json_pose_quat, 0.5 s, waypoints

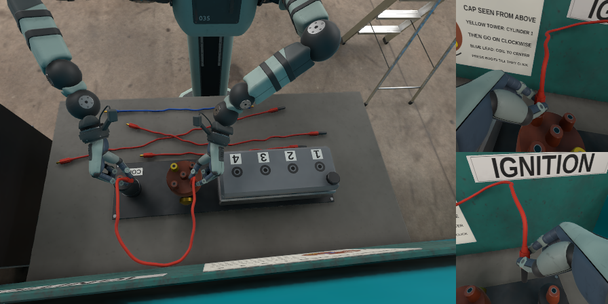R 613 -265 210, 40 66 -63, 86 -51 0, 1, tips 15 30 104, 13 49 106, 6 38 52, -9 36 46. L 612 -95 158, 38 -76 -53, -90 -44 -2, 1, tips 19 -32 103, 14 -52 106, 6 -38 52, -8 -36 47. Base. Camera 802 -71 829, -37 11 -92, 10 99 7
{"right": {"position": [0.613, -0.265, 0.210], "rotation": [0.211, -0.786, -0.446, -0.372], "gripper": 0.001, "thumb": [0.015, 0.030, 0.104], "index": [0.013, 0.049, 0.106], "middle": [0.006, 0.038, 0.052], "ring": [-0.009, 0.036, 0.046]}, "left": {"position": [0.612, -0.095, 0.158], "rotation": [0.249, 0.738, -0.468, 0.418], "gripper": 0.001, "thumb": [0.019, -0.032, 0.103], "index": [0.014, -0.052, 0.106], "middle": [0.006, -0.038, 0.052], "ring": [-0.008, -0.036, 0.047]}, "base": [0.000, 0.000, 0.000]}

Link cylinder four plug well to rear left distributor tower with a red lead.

{"right": {"position": [0.614, -0.266, 0.209], "gripper": 0.000, "thumb": [0.014, 0.046, 0.098], "index": [0.016, 0.032, 0.099]}, "left": {"position": [0.602, -0.102, 0.140], "rotation": [0.253, 0.743, -0.474, 0.398], "gripper": 0.000, "thumb": [0.018, -0.062, 0.086], "index": [0.021, -0.016, 0.085]}}
